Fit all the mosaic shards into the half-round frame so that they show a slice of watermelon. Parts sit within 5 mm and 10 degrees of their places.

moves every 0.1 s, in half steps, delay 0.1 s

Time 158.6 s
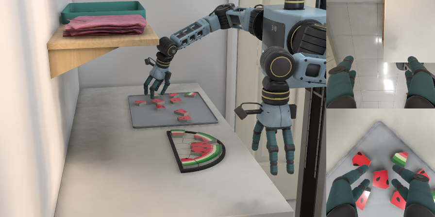C519 R488639715473594522563500578050t519467631i519533631m481533631r481467631e568561734 L562612486500600500488500599112t519566631i519434631m481434631r481566631e637568491

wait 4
R502500500
hold
hold
R502510500
R502522500498500498500
R502528500e485496497
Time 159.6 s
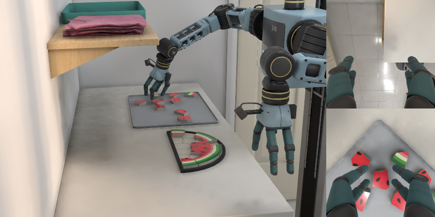C519 R488641715473594522563500578050t519467631i519533631m481533631r481467631e567562733 L562612485500600500488500599112t519566631i519434631m481434631r481566631e637568491

R502528500
R500518500
R502512500
hold
hold
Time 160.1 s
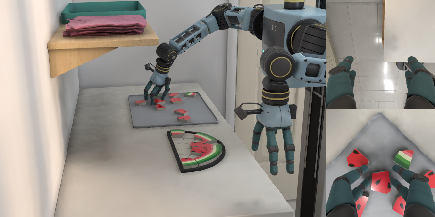C519 R488645714474594521563500578050t519467631i519533631m481533631r481467631e565561733 L562612485500600500488500599112t519566631i519434631m481434631r481566631e637567491

hold
Rm500492500r500508500
Rm500488501r500513501
Rm500488501
Rm500489501r500513500
Rm500487499r500515498
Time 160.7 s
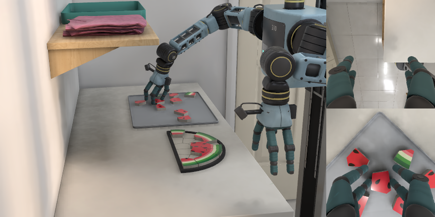C519 R488645714474594521563500578050t519467631i519533631m481528632r481472633e565561733 L562612485500600500488500599112t519566631i519434631m481434631r481566631e637567491

Rm500486498
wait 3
R502484502
R501464496
R506446476500498500500
R511440449500494500500
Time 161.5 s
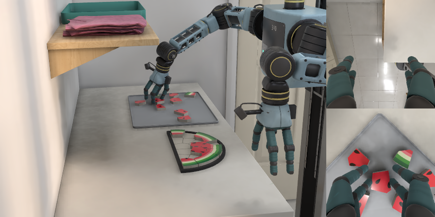C519 R488643714474594521563500578050t519467631i519533631m481528633r481473633e566561733 L562612486500600500488500599112t519566631i519434631m481434631r481566631e637567491

R517452409500488500500
R523468375500482500500
R527484356500480500500
R528492348500478500500e434488466 Le502500500
R529498346500478500500e422488456
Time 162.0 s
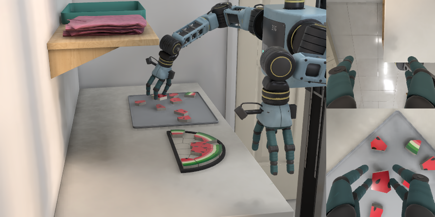C519 R492634692472594519555500584050t519467631i519533631m481528633r481473633e560559730 L562612485500600500488500599112t519566631i519434631m481434631r481566631e637567491

R531500345500478500500e414486443 Le500506500
R531500343498478500500e412486434
R531500343498478500500
R529498344498478500500
R531500345498478500500
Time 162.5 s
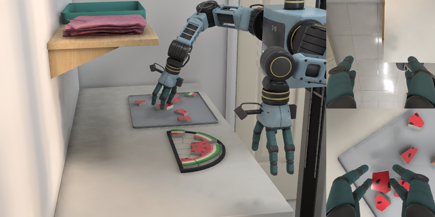C519 R497634663469594515542500591050t519467631i519533631m481528633r481473633e545557720 L562612485500600500488500599112t519566631i519434631m481434631r481566631e637568491

R531500345498478500500
R531500345498478500500
R529498344500478500500e438506371
R529498344498478500500e450504367
R529498344498478500500
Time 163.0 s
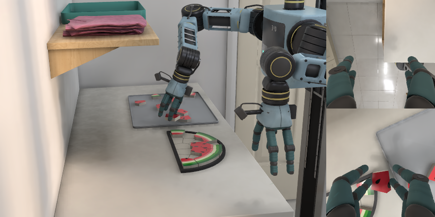C519 R503634630467594510527499596050t519467631i519533631m481528633r481473633e529558696 L562612485500600500488500599112t519566631i519434631m481434631r481566631e637568491

R529498346498478500500
R529498346498476500500
R530500350498478500500
R526506369498480500500
R520512394498484500500
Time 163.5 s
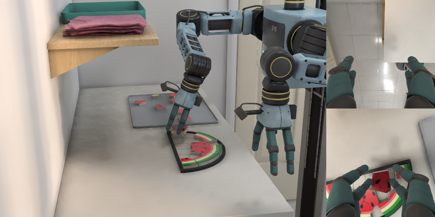C519 R509634594466594505510499599050t519467631i519533631m481528633r481473633e524561662 L562612485500600500488500599112t519566631i519434631m481434631r481566631e637568491

R513522428498488500500
R508528456
R504528479
R503522493
R500512500
